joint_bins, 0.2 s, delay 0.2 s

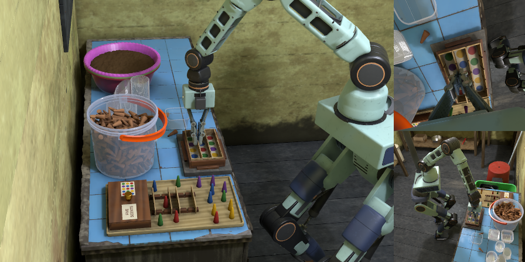R joints 40 47 -11 103 23 34 -135, 365 -345 57, 3 7 -100, -93 37 0, 2. Torso joints 264. Base. Camera 1174 1014 1109, -43 -72 -54, -87 49 3

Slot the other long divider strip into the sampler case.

128 128 128 128 128 128 128 12 128 128 128 128
